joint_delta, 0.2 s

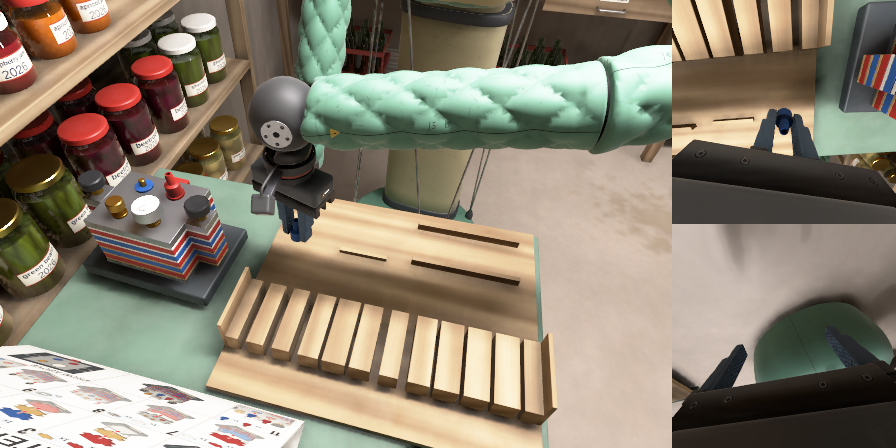R joints 23 -4 126 29 105 47 8, 267 -297 198, -36 34 -87, -87 -46 18, 110. L joints 74 21 -94 98 73 -82 -113, 713 -71 923, 0 0 -100, -19 -98 0, 22. Torso joints 815. Base. Camera 1115 158 1441, -62 -25 -74, -37 93 -1

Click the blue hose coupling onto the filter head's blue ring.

R500500500499500500500500 L529493526513533463509478 B500500500
